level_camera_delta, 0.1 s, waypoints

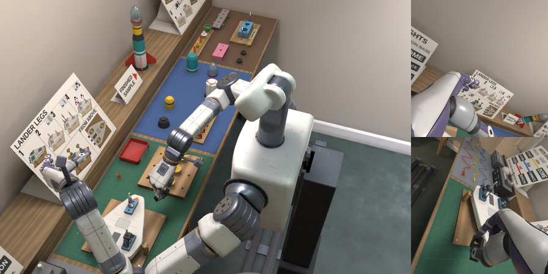R -132 1412 1064, -3 100 4, -63 1 -78, 10, tips 15 29 124, 15 63 125, 7 45 62, -10 43 56, -22 42 51. L -369 1005 882, 13 26 96, 96 -26 -6, 96, tips 15 12 123, 21 -106 124, 4 -106 125, -13 -107 122, -28 -104 102. Camera 2364, 1 72 69, 100 -1 0

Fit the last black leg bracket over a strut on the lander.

R474476496479482470490t502522493i504479492m500499501r500500500l501499501 L500500500
